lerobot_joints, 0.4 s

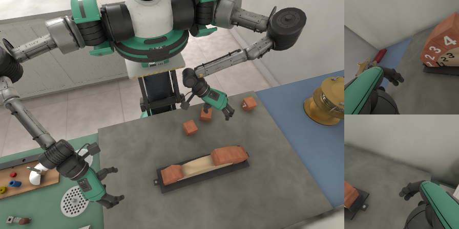R joints 103 72 -116 102 94 -36 37, 516 -262 139, -12 42 -90, 99 1 -13, 77, tips 15 1 124, 24 93 126, 7 93 126, -10 40 66, -21 39 60. L joints 104 38 -120 135 57 -112 144, 352 189 136, 4 23 -97, -65 -74 -20, 78, tips 15 0 125, 24 -93 126, 6 -93 125, -10 -41 66, -21 -39 60. Torso joints 306. Base. Camera 651 -95 759, -49 13 -86, 28 96 -1
{"right_j1.pos": 103.4, "right_j2.pos": 71.5, "right_j3.pos": -115.6, "right_j4.pos": 102.1, "right_j5.pos": 93.8, "right_j6.pos": -36.1, "right_j7.pos": 37.0, "right_grip.pos": 80, "right_thumb_x.pos": 15.4, "right_thumb_y.pos": 1.0, "right_thumb_z.pos": 124.4, "right_index_x.pos": 24.1, "right_index_y.pos": 93.1, "right_index_z.pos": 125.6, "right_middle_x.pos": 6.7, "right_middle_y.pos": 93.2, "right_middle_z.pos": 125.8, "right_ring_x.pos": -10.1, "right_ring_y.pos": 40.4, "right_ring_z.pos": 65.8, "right_little_x.pos": -21.0, "right_little_y.pos": 39.1, "right_little_z.pos": 59.7, "left_j1.pos": 104.2, "left_j2.pos": 37.8, "left_j3.pos": -120.1, "left_j4.pos": 134.9, "left_j5.pos": 57.2, "left_j6.pos": -111.6, "left_j7.pos": 144.3, "left_grip.pos": 81, "left_thumb_x.pos": 14.8, "left_thumb_y.pos": -0.2, "left_thumb_z.pos": 124.5, "left_index_x.pos": 23.6, "left_index_y.pos": -92.9, "left_index_z.pos": 125.9, "left_middle_x.pos": 6.1, "left_middle_y.pos": -93.2, "left_middle_z.pos": 125.0, "left_ring_x.pos": -9.7, "left_ring_y.pos": -40.6, "left_ring_z.pos": 65.8, "left_little_x.pos": -21.0, "left_little_y.pos": -38.7, "left_little_z.pos": 59.8, "t1.pos": 306.2, "forward.pos": 0.0, "left.pos": 0.0, "turn_left.pos": 0.0}

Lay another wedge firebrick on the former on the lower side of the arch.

{"right_j1.pos": 103.5, "right_j2.pos": 71.6, "right_j3.pos": -115.6, "right_j4.pos": 102.3, "right_j5.pos": 93.8, "right_j6.pos": -36.1, "right_j7.pos": 37.1, "right_grip.pos": 81, "right_thumb_x.pos": 15.4, "right_thumb_y.pos": 1.2, "right_thumb_z.pos": 124.4, "right_index_x.pos": 24.1, "right_index_y.pos": 93.0, "right_index_z.pos": 125.7, "right_middle_x.pos": 6.6, "right_middle_y.pos": 93.4, "right_middle_z.pos": 125.8, "right_ring_x.pos": -10.2, "right_ring_y.pos": 40.3, "right_ring_z.pos": 65.0, "right_little_x.pos": -20.6, "right_little_y.pos": 39.1, "right_little_z.pos": 59.9, "left_j1.pos": 106.7, "left_j2.pos": 58.9, "left_j3.pos": -127.9, "left_j4.pos": 142.4, "left_j5.pos": 52.1, "left_j6.pos": -111.1, "left_j7.pos": 149.9, "left_grip.pos": 81, "left_thumb_x.pos": 14.9, "left_thumb_y.pos": 0.1, "left_thumb_z.pos": 124.5, "left_index_x.pos": 23.6, "left_index_y.pos": -93.5, "left_index_z.pos": 125.9, "left_middle_x.pos": 6.1, "left_middle_y.pos": -93.2, "left_middle_z.pos": 125.0, "left_ring_x.pos": -9.8, "left_ring_y.pos": -40.7, "left_ring_z.pos": 65.8, "left_little_x.pos": -20.8, "left_little_y.pos": -38.7, "left_little_z.pos": 59.9, "t1.pos": 306.2, "forward.pos": 0.0, "left.pos": 0.0, "turn_left.pos": 0.0}
